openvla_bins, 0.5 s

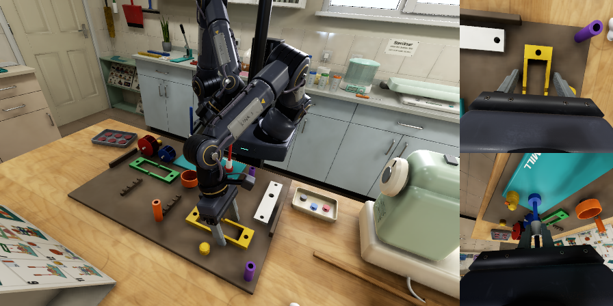R -131 -56 752, -64 73 24, 35 55 -76, 19. L -4 193 547, 24 88 41, -43 48 -77, 72. Base. Camera 491, 7 -83 -56

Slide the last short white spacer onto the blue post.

125 159 149 128 128 128 0 128 128 128 128 128 128 168 128 128 128
